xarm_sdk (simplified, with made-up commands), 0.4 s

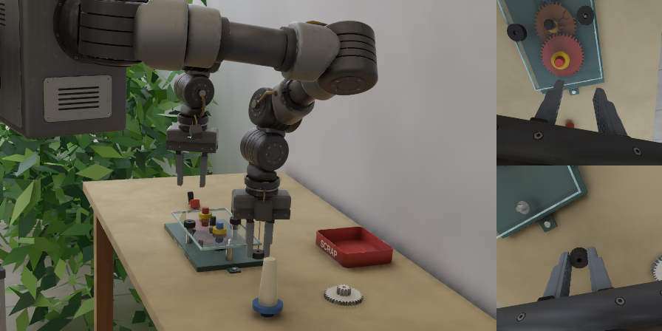R 415 -187 63, 0 1 -100, 89 -46 -1, 22. L 428 100 128, 0 0 -100, -78 63 0, 40. Base. Camera -437 -1348 627, 56 79 -26, 82 -56 5
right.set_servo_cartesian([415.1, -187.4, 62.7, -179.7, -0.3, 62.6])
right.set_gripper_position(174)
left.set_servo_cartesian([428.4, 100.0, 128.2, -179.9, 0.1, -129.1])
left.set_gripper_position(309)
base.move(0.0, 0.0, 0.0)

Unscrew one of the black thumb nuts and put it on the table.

right.set_servo_cartesian([418.8, -223.0, 39.0, -180.0, -0.3, 16.7])
right.set_gripper_position(0)
left.set_servo_cartesian([388.5, 34.9, 133.4, -180.1, 0.1, -174.2])
base.move(-0.1, 0.0, 0.0)
